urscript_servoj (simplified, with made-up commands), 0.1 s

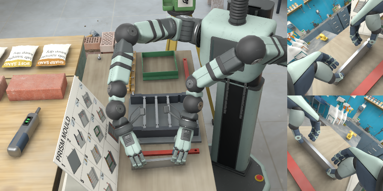R joints 111 26 36 74 3 -32 -54, 599 -121 51, -20 20 -96, 71 70 0, 25, tips 13 20 105, 17 58 105, 3 58 105, -11 58 102. L joints 122 -11 46 98 52 13 48, 532 -26 51, 14 -26 -96, -90 -44 -1, 24, tips 13 -21 105, 18 -58 105, 3 -58 105, -10 -59 102. Torso joints 720. Base. Camera 1345 390 1065, -65 -43 -63, -51 86 -5
right: servoj([1.9379, 0.4471, 0.6207, 1.2874, 0.0597, -0.5540, -0.9446])
right: rq_move(176)
right: set_thumb([0.013, 0.020, 0.105])
right: set_index([0.017, 0.058, 0.105])
right: set_middle([0.003, 0.058, 0.105])
right: set_ring([-0.011, 0.058, 0.102])
left: servoj([2.1300, -0.1898, 0.8024, 1.7056, 0.9079, 0.2213, 0.8403])
left: rq_move(178)
left: set_thumb([0.013, -0.021, 0.105])
left: set_index([0.018, -0.058, 0.105])
left: set_middle([0.003, -0.058, 0.105])
left: set_ring([-0.010, -0.059, 0.102])
set_torso([0.720])
set_base([0.000, 0.000, 0.0000])

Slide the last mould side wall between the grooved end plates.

right: servoj([1.8913, 0.4398, 0.6162, 1.2700, 0.0375, -0.5325, -0.9563])
right: rq_move(175)
right: set_thumb([0.012, 0.021, 0.105])
right: set_ring([-0.011, 0.059, 0.102])
left: servoj([2.0803, -0.2108, 0.7758, 1.6869, 0.8962, 0.2587, 0.8522])
left: rq_move(176)
left: set_middle([0.003, -0.057, 0.105])
left: set_ring([-0.010, -0.058, 0.103])
set_base([0.000, 0.000, 0.0003])
